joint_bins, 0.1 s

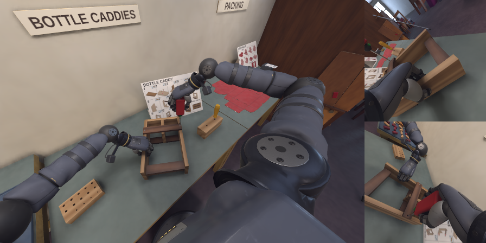R joints 70 85 -67 113 105 -57 -30, 460 -334 282, 7 -2 -100, 60 80 3, 36, tips 12 22 123, 22 71 125, 4 73 125, -12 74 121, -28 88 110. L joints 67 6 -88 65 104 -63 -74, 476 -102 79, 5 -3 -100, 53 85 0, 13, tips 15 -32 124, 21 -60 126, 4 -60 126, -12 -60 122, -28 -60 109. Torso joints 761. Base. Head -40 47. Camera 106 -49 673, 52 -44 -73, -64 -76 0

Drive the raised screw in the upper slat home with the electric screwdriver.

128 128 128 128 128 129 128 55 128 128 128 128 128 128 128 128 128 128 128 128 128 128 128 128 128 128 128 128 128 128 0 128 128 128 128 128 128 128 128 128 128 128 128 128 128 128 128 128 128 128 128 128
